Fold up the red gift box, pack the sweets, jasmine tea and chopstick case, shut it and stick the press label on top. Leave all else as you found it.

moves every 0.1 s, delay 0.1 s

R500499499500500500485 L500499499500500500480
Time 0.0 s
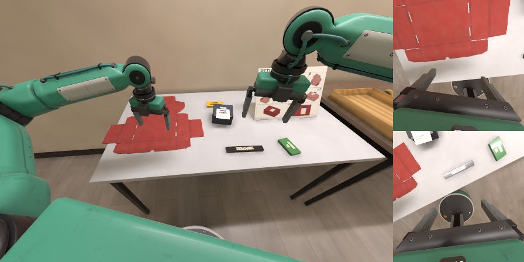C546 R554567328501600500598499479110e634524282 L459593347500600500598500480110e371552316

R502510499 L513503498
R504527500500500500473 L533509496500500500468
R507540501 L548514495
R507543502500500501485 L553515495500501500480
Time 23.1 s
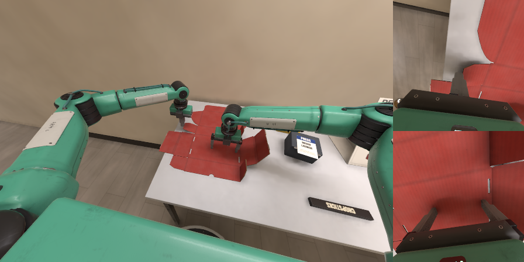C545 R537636349501600500598499480110e615556306 L483627388499600500598501481000e404566338

L530477493
L537485492
L540495491e528497509
L539505492499501496500
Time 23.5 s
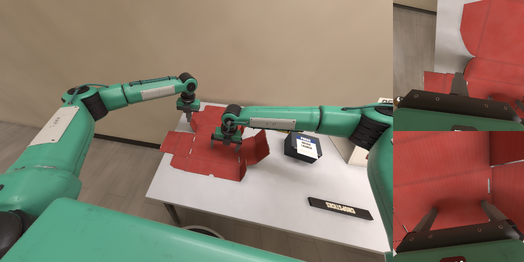C545 R536636349501600500598499480110e614556306 L495620385500600500598500480000e413563341

L535507492499500492500
L530514493498500489500
L527520494498500488500
L521524495498500489500
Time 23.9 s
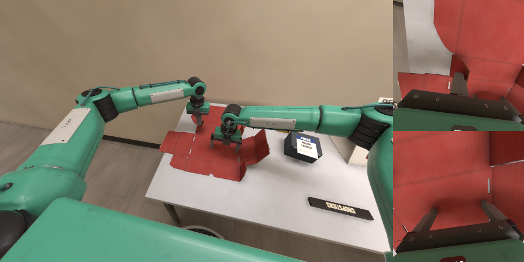C545 R536636349501600500598499480110e614556306 L508626382513599498597487480000e418569342

L516524496498500492500
L509520498
L504511497
L493490492501500505500e498489501
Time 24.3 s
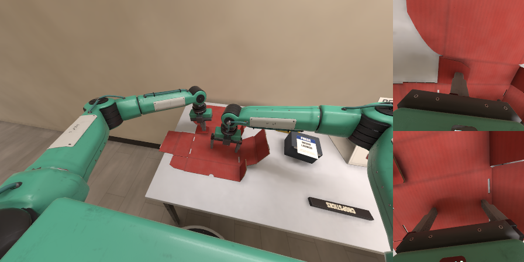C546 R536636349501600500598499480110e614556306 L513633381520598496596480480000e418574341

L482472485502500510500e494475502
L472467477503500512500e484473499
L466479469502500511500e476480495
L464491464501500508500
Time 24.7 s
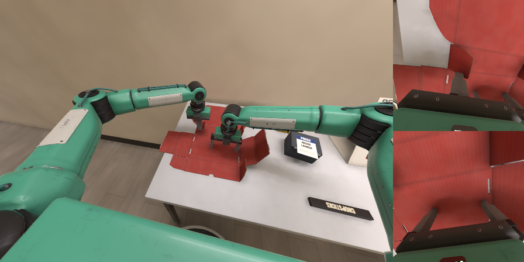C545 R536636349501600500598499480110e614556306 L503623372505600500598495480000e412565341

L464498462501500506500
L464504461
L464506461
L465507461
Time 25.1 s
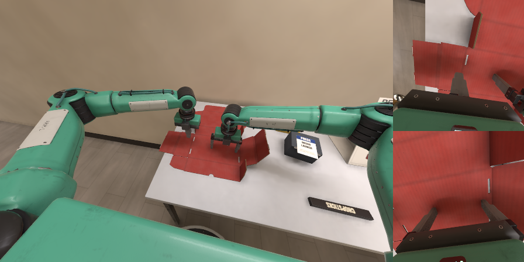C545 R536636349501600500598499480110e614556306 L490624358500600501598500480000e401564337

L466507461e465502480
L466508461e464499478
L466509463
L470516467
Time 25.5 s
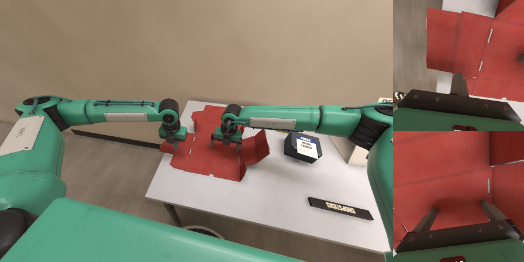C545 R536636349501600500598499480110e614556306 L474628341501600501598500480000e382565326

L477523473
L487520485
L496512495
L501507500
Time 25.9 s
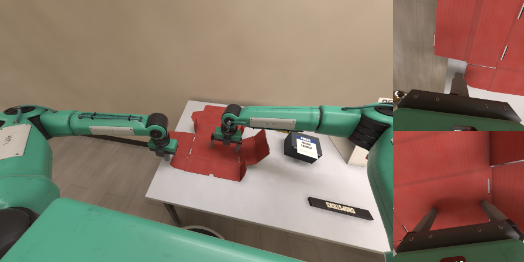C545 R537636349501600500598499480110e615556306 L467635334500600501598500480000e376568320

L501506500
hold
hold
L504501500
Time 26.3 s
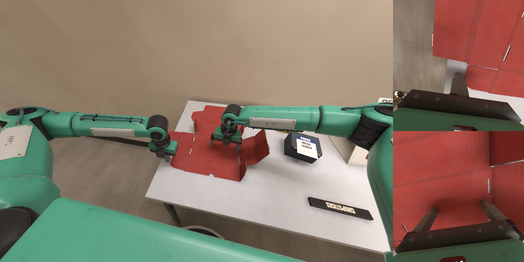C545 R536636349501600500598499480110e614556306 L467637334500600501598500480000e376569321

L507500500
L508500500
L506499499
L504496499
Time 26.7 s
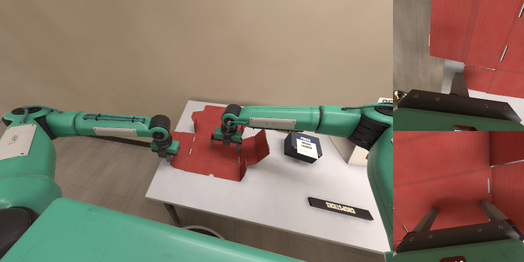C545 R536636349501600500598499480110e614556306 L469637334500600501598500480000e378569322

L504493499
L504489499
L506486499
L509480498
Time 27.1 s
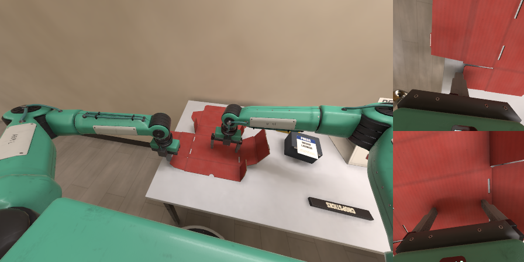C545 R537636349501600500598499480110e615556306 L470634333499600501598501480000e378569322

L514476497
L522474496500501499500
L529477495e523489518
L536485493
